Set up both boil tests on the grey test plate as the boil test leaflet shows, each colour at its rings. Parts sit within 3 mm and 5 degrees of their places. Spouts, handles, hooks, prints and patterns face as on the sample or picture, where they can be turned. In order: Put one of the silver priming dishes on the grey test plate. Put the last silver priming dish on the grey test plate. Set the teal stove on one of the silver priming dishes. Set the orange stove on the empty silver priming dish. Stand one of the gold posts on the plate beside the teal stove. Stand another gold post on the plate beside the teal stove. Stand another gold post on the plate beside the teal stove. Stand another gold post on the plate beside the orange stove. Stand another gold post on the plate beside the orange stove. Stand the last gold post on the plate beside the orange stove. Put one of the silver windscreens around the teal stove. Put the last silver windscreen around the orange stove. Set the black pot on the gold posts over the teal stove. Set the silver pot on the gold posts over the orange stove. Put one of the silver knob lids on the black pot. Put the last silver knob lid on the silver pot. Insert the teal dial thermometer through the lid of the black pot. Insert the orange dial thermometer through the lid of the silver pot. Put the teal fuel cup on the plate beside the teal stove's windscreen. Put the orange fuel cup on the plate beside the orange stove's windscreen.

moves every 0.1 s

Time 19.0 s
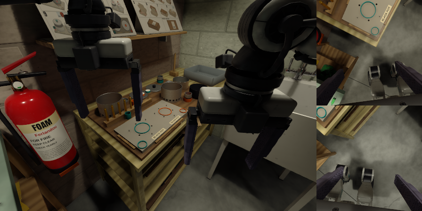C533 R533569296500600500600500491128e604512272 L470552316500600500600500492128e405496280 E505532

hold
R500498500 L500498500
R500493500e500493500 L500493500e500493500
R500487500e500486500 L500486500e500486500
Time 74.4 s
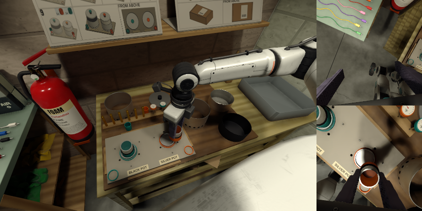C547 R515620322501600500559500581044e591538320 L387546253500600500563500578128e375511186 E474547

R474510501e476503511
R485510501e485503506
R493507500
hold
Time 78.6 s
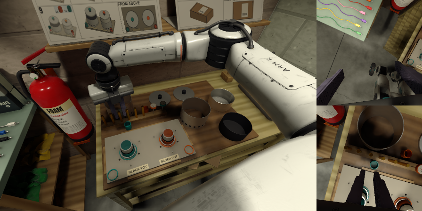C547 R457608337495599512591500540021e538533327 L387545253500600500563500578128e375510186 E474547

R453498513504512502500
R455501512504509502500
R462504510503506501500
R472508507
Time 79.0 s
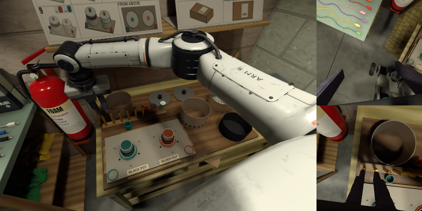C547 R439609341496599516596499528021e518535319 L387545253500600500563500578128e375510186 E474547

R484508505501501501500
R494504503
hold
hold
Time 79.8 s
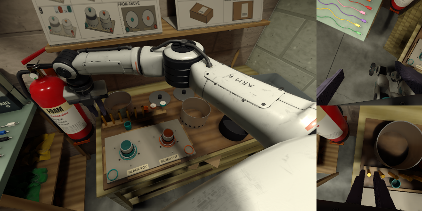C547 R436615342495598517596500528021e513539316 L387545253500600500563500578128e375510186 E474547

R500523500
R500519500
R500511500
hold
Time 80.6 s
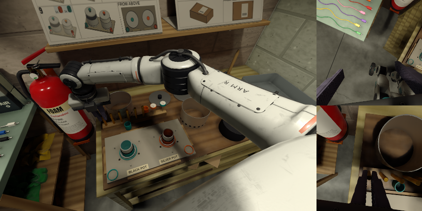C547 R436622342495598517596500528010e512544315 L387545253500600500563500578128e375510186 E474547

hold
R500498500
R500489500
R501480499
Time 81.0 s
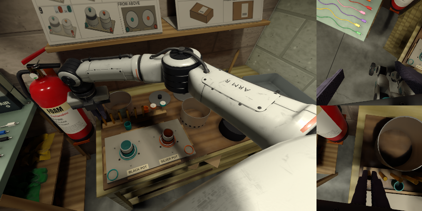C547 R436618342495598517596500528010e513543316 L387545253500600500563500578128e375510186 E474547

R506478489500502500500
R513482478500506500500e515485510
R517488472500511500500e515487510
R519494468499514499500e514493507
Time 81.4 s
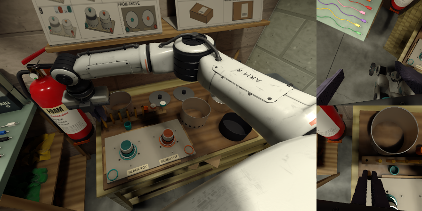C547 R442612332497598518599500516010e518537319 L387545253500600500563500578128e375510186 E474547

R518498469499516499500e509494504
R517499472499517500500
R516501474499517500500
R515502474499517500500
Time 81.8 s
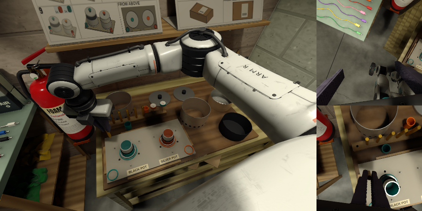C547 R449611319501598518600501491010e522535321 L387545253500600500563500578128e375510186 E474547

R516503472500516499500
R517504471500516499500
R517507470499514500500
R517510472499512500500e502503502
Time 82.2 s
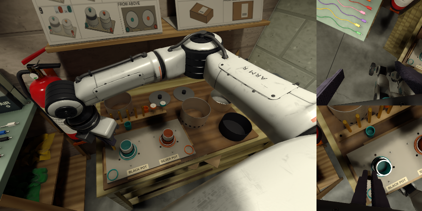C547 R457614306505598517595500469010e523537322 L387545253500600500563500578128e375510186 E474547

R513511479500508500500
R507511487
R503508494
hold
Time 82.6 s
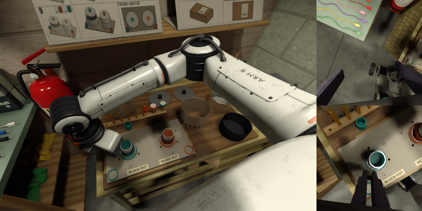C547 R460618301506598517593500464010e523538322 L387545253500600500563500578128e375510186 E474547

hold
hold
R500503499
R500508498
R500508498
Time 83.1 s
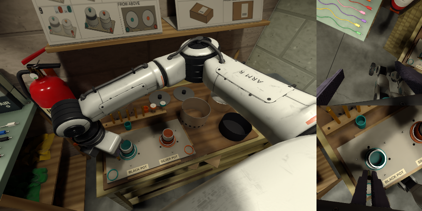C547 R460620301506598517593500464010e523539321 L387545253500600500563500578128e375510186 E474547

R500506499
R500507500
R500507500
R500506500499500500500
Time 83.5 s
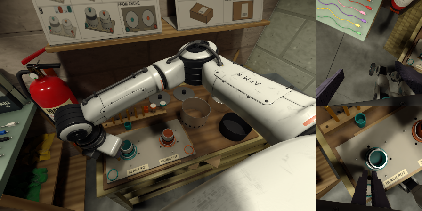C547 R460623301506598517593500464010e522541321 L387545253500600500563500578128e375510186 E474547

R500505500
hold
hold
hold
R500500499500500500511
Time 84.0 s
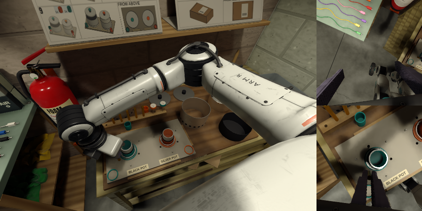C547 R460624301506598516593500464010e522542321 L387545253500600500563500578128e375510186 E474547

hold
hold
hold
R500492501
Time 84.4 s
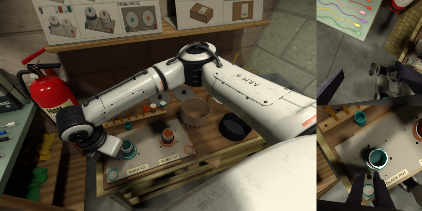C547 R460624301506599516593500464021e522542321 L387545253500600500563500578128e375510186 E474547

R501477501
R498470507500499500500
R494473519499498500500
R489479532497494501500e507488503
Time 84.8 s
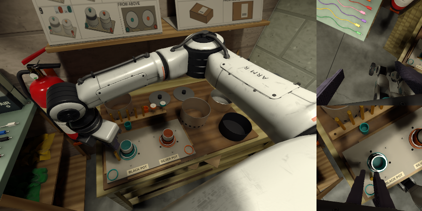C547 R458612306505599515594500467021e524537322 L387545253500600500563500578128e375510186 E474547

R485485543495489501500e507493503
R483489548494485501500e506498502
R483493548493483502500e499501500
R483497548493484501500
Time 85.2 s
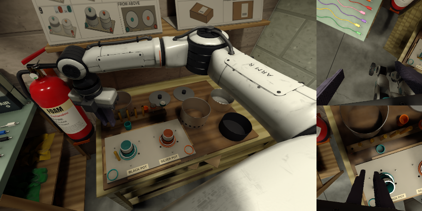C547 R451607328501600505599499488021e526535323 L387545253500600500563500578128e375510186 E474547

R483500548494486501500
R486505541497489501500
R490510530499494500500
R494510517500497500500
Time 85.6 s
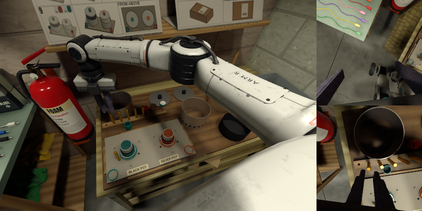C547 R446610343500600499600500501021e516539318 L387545253500600500563500578128e375510186 E474547

R497505507
hold
hold
hold
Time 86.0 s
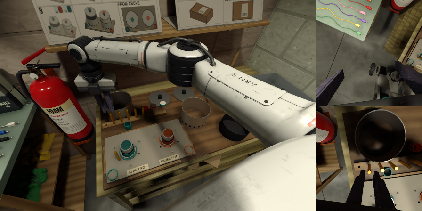C547 R445611344500600499600500502021e515539317 L387545253500600500563500578128e375510186 E474547

R500507500
R501515499
R500521499
R500523500
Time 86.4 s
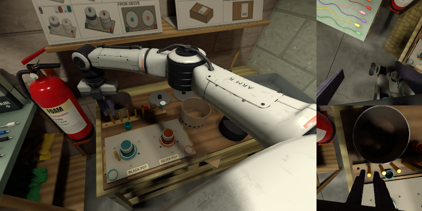C547 R445618344500600500600500502021e515542317 L387545253500600500563500578128e375510186 E474547

R500519500
R500511500
R500504500
hold
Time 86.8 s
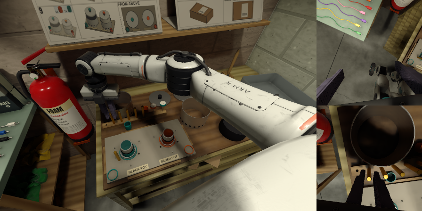C547 R445622344500600500600500502021e515546317 L387545253500600500563500578128e375510186 E474547

R500500500500500500479
hold
hold
hold
R499498500
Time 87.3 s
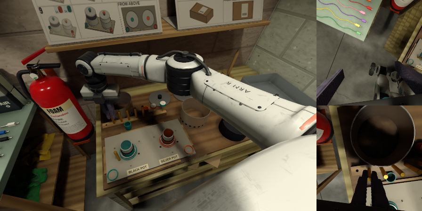C547 R445622344500600500600500502010e515546317 L387545253500600500563500578128e375510186 E474547

R500489500
R501480498e506486504
R508477490
R517480479500500500500
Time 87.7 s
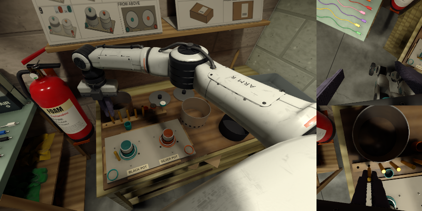C547 R447615342500600500600500502010e518541319 L387545253500600500563500578128e375510186 E474547

R525488469
R530497463
R530505463e532499511
R526510467
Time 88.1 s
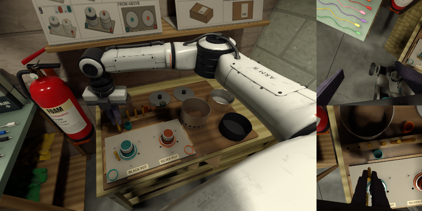C547 R459613327499600501600501502010e534539326 L387545253500600500563500578128e375510186 E474547

R518514477
R510515487
R504509494
hold
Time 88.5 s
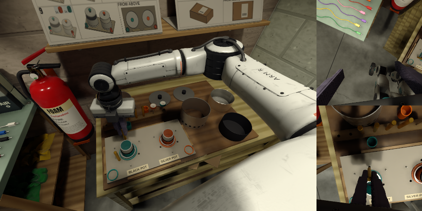C547 R464618320500600500600500502010e538542327 L387545253500600500563500578128e375510186 E474547

hold
hold
R501505500
R501509500
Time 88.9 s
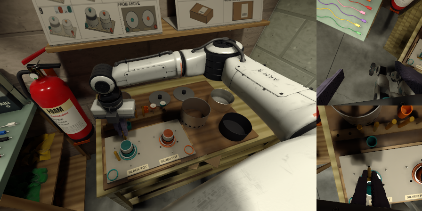C547 R464620320500600500600500502010e538542327 L387545253500600500563500578128e375510186 E474547

R501508500
R500506500
R500506500
R500507500
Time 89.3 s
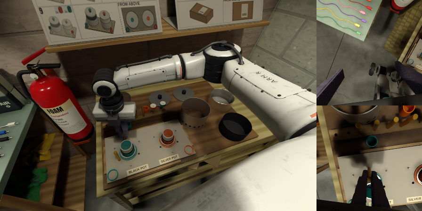C547 R464623320500600500600500502010e538544327 L387545253500600500563500578128e375510186 E474547

R500506500
R500505500
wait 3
R500500500500500500511
hold
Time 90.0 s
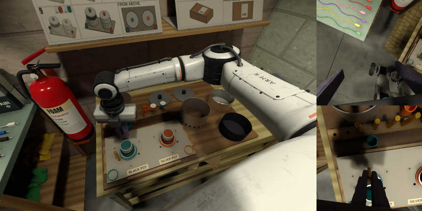C547 R464625320500600500600500502010e538545326 L387545253500600500563500578128e375510186 E474547

hold
hold
hold
hold
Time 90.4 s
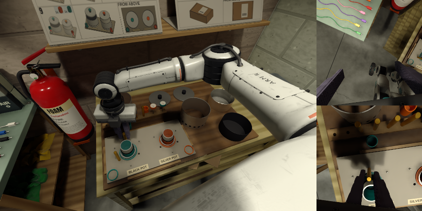C547 R464625320500600500600500502021e538545326 L387545253500600500563500578128e375510186 E474547

R500492500
R500477500
R498469505500499500500e499483501
R495472514500497500500e496484500
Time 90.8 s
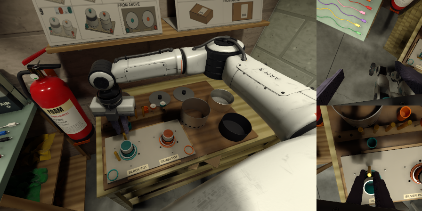C547 R463616322500600500600500504021e538542327 L387546253500600500563500578128e375511186 E474547

R491478525500494500500e492487499
R486483536500489500500
R484488541500486500500
R484494542501487500500
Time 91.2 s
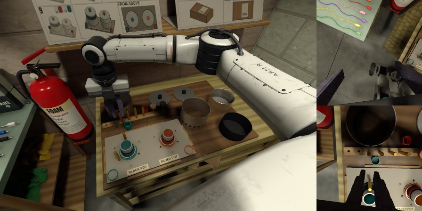C547 R458608338500600499598500520021e533537325 L387545253500600500563500578128e375510186 E474547

R487502535501490500500
R491510524501494500500
R495511513
R498506505
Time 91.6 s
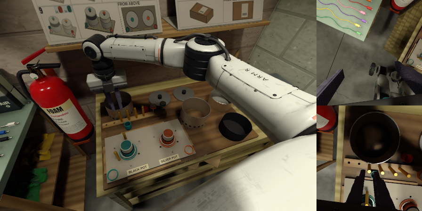C547 R454611347500600500596500528021e525539323 L387545253500600500563500578128e375510186 E474547

hold
R500500500500500500500
hold
R500500500
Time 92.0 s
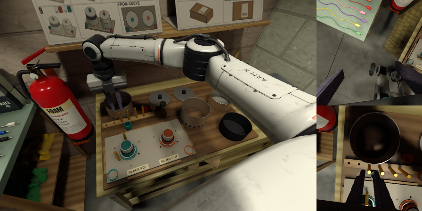C547 R454611347500600500596500528021e525539323 L387545253500600500563500578128e375510186 E474547

R500504500
R501511500
R501518500
R500523500
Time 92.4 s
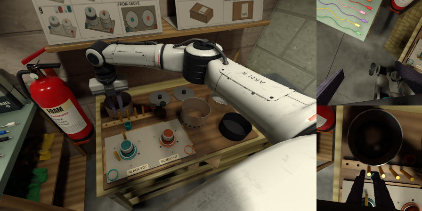C547 R454617347500600500596500528021e525542322 L387545253500600500563500578128e375510186 E474547

R500521500
R500514500
R500507500e498499500
Re499497500
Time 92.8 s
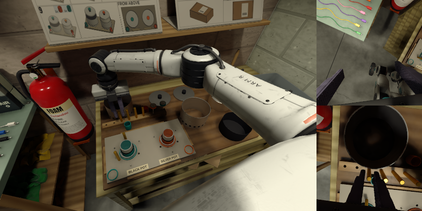C547 R454622347500600500596500528021e524544322 L387545253500600500563500578128e375510186 E474547

hold
hold
R500501500500500500479
hold
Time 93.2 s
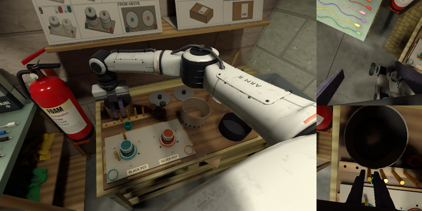C547 R454622347500600500596500528021e524544322 L387545253500600500563500578128e375510186 E474547

hold
hold
hold
hold
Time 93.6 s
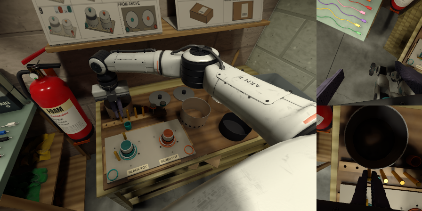C547 R454622347500600500596500528010e524544322 L387545253500600500563500578128e375510186 E474547

R500494500
R500484500
R503475497500499500500
R507470490500498500500
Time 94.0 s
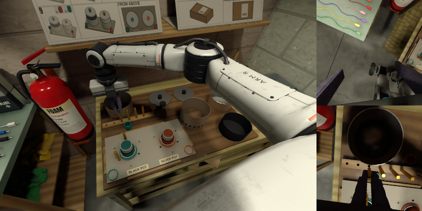C547 R455614346500600500596500529010e526541323 L387545253500600500563500578128e375510186 E474547

R512468481500496500500
R516466474500492500500
R518468469499488499500e524480506
R520471467499485499500
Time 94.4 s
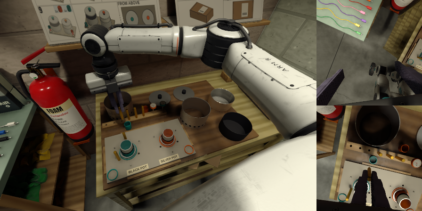C547 R462599334500600501591500542010e536533326 L387544253500600500563500578128e375510186 E474547

R522476465499484499500
R523481463499483499500
R523491463499483499500
R523503462499483499500
